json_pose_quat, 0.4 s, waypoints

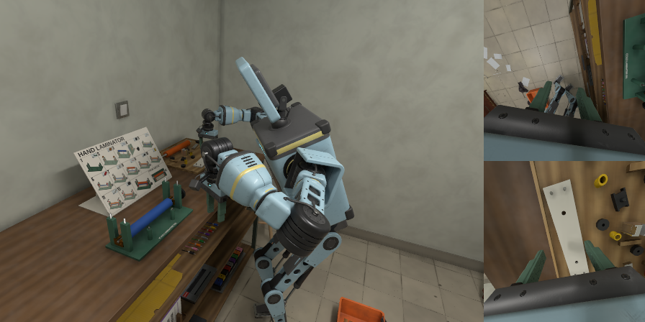R 384 -541 88, 1 1 -100, 90 -44 0, 76. L 379 338 221, 0 0 -100, 51 -86 0, 48. Base. Camera 421 1050 719, -14 -90 -41, -99 13 5
{"right": {"position": [0.384, -0.541, 0.088], "rotation": [0.003, -0.848, -0.530, -0.009], "gripper": 0.076}, "left": {"position": [0.379, 0.338, 0.221], "rotation": [0.001, 0.965, 0.263, 0.002], "gripper": 0.048}, "base": [0.000, 0.000, 0.000]}

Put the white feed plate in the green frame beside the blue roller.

{"right": {"position": [0.376, -0.570, 0.079], "rotation": [-0.002, -0.848, -0.530, -0.001]}, "left": {"position": [0.380, 0.338, 0.221], "rotation": [0.000, 0.965, 0.264, 0.000]}}
